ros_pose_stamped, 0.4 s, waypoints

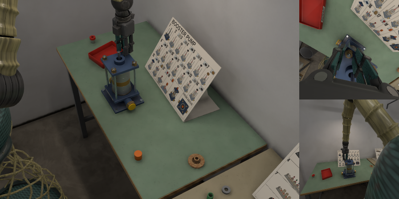R 645 -323 241, 0 1 -100, -28 -96 0, 30. Base. Camera -357 -935 1112, 63 31 -71, 44 -90 0
pose: {position: {x: 0.6448, y: -0.3227, z: 0.2407}, orientation: {x: -0.990, y: 0.143, z: 0.003, w: 0.002}}
gripper: {position: 0.0301}
base: {forward: 0.0000, left: 0.0000, turn_left: 0.000}

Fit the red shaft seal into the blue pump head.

pose: {position: {x: 0.6452, y: -0.3224, z: 0.2541}, orientation: {x: -0.990, y: 0.143, z: 0.003, w: 0.003}}
